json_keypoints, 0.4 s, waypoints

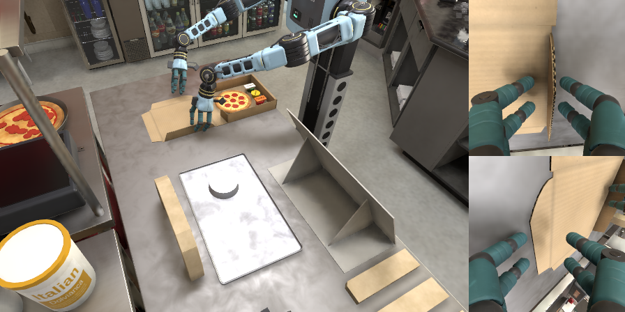R 654 -154 40, 39 61 -69, 2 74 67, 46, tips 19 -31 131, 19 31 131, -19 31 131, -19 -31 131. L 662 104 29, 34 7 -94, 3 100 8, 30, tips 19 23 131, 19 -23 131, -19 -23 131, -19 23 131. Base. Camera 945 963 811, -31 -60 -73, -89 46 0
{"right": {"points": [607.0, -227.3, 122.7, 653.0, -179.0, 17.7, 654.6, -129.7, 61.8], "thumb": [18.8, -31.4, 131.3], "index": [18.6, 31.0, 131.2], "middle": [-18.6, 30.7, 130.9], "ring": [-18.6, -31.2, 130.7]}, "left": {"points": [620.7, 96.1, 141.8, 662.4, 129.1, 31.3, 660.9, 79.5, 27.2], "thumb": [18.5, 23.0, 131.4], "index": [18.6, -22.9, 130.9], "middle": [-18.6, -23.2, 130.9], "ring": [-18.6, 23.0, 130.9]}, "base": [0.0, 0.0, 0.000]}

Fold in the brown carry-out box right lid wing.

{"right": {"points": [606.8, -226.5, 122.6, 652.8, -178.4, 17.3, 654.4, -128.7, 61.8], "thumb": [18.8, -31.7, 131.5], "index": [18.6, 31.3, 131.2], "middle": [-18.6, 31.0, 130.9], "ring": [-18.6, -31.5, 130.7]}, "left": {"points": [620.7, 96.9, 141.7, 661.9, 124.9, 30.7, 660.7, 85.0, 27.4], "thumb": [18.5, 17.0, 131.4], "index": [18.6, -17.9, 130.9], "middle": [-18.6, -19.2, 130.9], "ring": [-18.6, 18.0, 130.9]}}
